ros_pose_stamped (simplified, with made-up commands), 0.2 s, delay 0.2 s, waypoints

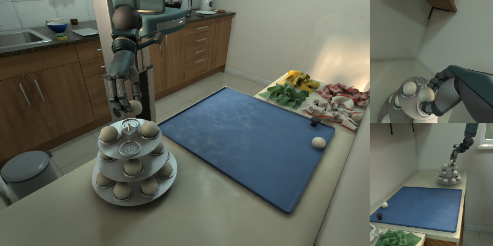R 350 -438 212, 34 -10 -93, 19 -97 17, 33, tips 15 20 124, 21 69 125, 4 67 125. Base. Camera 701 -770 494, -40 70 -59, 85 52 3
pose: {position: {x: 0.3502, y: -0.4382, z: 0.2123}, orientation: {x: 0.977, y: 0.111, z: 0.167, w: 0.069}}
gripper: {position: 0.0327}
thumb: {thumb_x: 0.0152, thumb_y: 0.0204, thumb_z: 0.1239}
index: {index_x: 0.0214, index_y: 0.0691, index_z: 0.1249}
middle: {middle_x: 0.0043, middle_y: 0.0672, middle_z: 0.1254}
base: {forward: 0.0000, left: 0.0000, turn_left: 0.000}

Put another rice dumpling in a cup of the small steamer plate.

pose: {position: {x: 0.3387, y: -0.4490, z: 0.1902}, orientation: {x: 0.978, y: 0.107, z: 0.165, w: 0.070}}
gripper: {position: 0.0188}
thumb: {thumb_x: 0.0155, thumb_y: 0.0234, thumb_z: 0.1235}
index: {index_x: 0.0213, index_y: 0.0674, index_z: 0.1247}
middle: {middle_x: 0.0044, middle_y: 0.0682, middle_z: 0.1249}
